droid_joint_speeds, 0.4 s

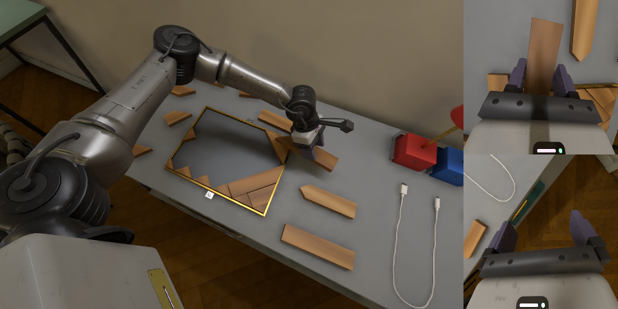R joints 20 78 -27 135 -127 78 61, 415 -385 166, 48 -7 -88, -16 -99 -1, 94. L joints 80 44 -98 95 -87 45 -24, 573 159 90, 19 -49 -85, -94 -35 -1, 48. Torso joints 282. Base. Head 56 63. Camera 195 52 651, 25 37 -89, 83 -56 0

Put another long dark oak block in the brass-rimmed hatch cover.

[0.00, 0.00, 0.00, 0.00, 0.00, 0.00, 0.00, 0.00, -0.11, 0.46, 0.11, 0.08, 0.64, 0.54, -1.67, 0.58, 0.002, 0.000, 0.000, 0.000, 0.00, 0.00]
